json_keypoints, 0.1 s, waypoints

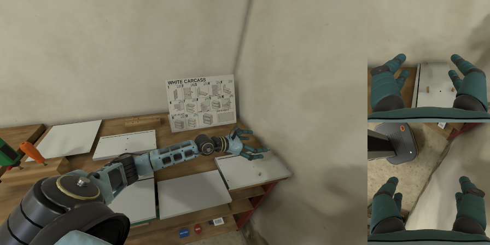R 346 -228 191, 0 0 -100, 97 -24 0, 112, tips 19 -66 131, 19 66 131, -19 66 131, -19 -66 131. L 622 54 130, 71 -69 -15, -70 -72 0, 85, tips 19 50 131, 19 -51 132, -19 -50 131, -19 51 131. Base. Head 37 38. Camera 123 51 554, 63 47 -61, 60 -80 0
{"right": {"points": [345.4, -228.0, 311.1, 281.7, -211.7, 191.1, 409.4, -243.8, 191.2], "thumb": [18.7, -65.9, 130.7], "index": [18.6, 66.2, 131.1], "middle": [-18.6, 66.0, 131.1], "ring": [-18.6, -66.2, 131.1]}, "left": {"points": [536.4, 137.2, 147.6, 584.9, 16.8, 129.9, 658.1, 92.2, 129.9], "thumb": [18.6, 49.9, 131.3], "index": [18.6, -51.5, 131.6], "middle": [-18.6, -50.3, 131.2], "ring": [-18.6, 51.0, 131.4]}, "base": [0.0, 0.0, 0.000], "head": [0.638, 0.658]}

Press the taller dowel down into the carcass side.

{"right": {"points": [345.7, -228.4, 310.9, 282.0, -212.1, 190.9, 409.7, -244.2, 191.0], "thumb": [18.7, -66.3, 130.8], "index": [18.6, 66.6, 130.9], "middle": [-18.6, 66.6, 130.9], "ring": [-18.6, -66.6, 130.9]}, "left": {"points": [537.7, 133.7, 152.5, 591.9, 21.7, 125.2, 651.3, 82.9, 125.5], "thumb": [18.6, 38.8, 131.3], "index": [18.6, -40.5, 131.5], "middle": [-18.6, -38.3, 131.2], "ring": [-18.6, 39.9, 131.4]}, "base": [-0.5, 0.3, 0.000], "head": [0.634, 0.659]}
